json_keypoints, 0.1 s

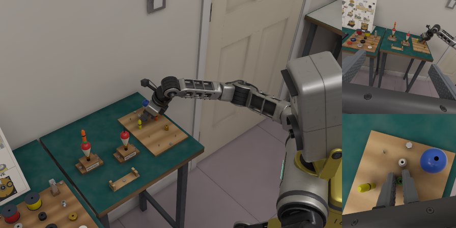R 641 -242 26, 51 -1 -86, -3 -100 0, 13. L 160 374 322, 82 -53 -23, -54 -84 1, 110. Base. Camera 204 754 998, 23 -71 -66, -95 -32 1
{"right": {"points": [579.7, -239.8, 129.0, 641.5, -225.1, 25.9, 640.5, -257.9, 25.8]}, "left": {"points": [61.3, 436.9, 349.5, 124.4, 318.9, 322.8, 194.6, 428.3, 322.0]}, "base": [0.0, 0.0, 0.000]}

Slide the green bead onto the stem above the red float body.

{"right": {"points": [579.8, -239.8, 133.6, 641.4, -227.0, 30.4, 640.5, -256.0, 30.3]}, "base": [0.1, 0.0, 0.000]}
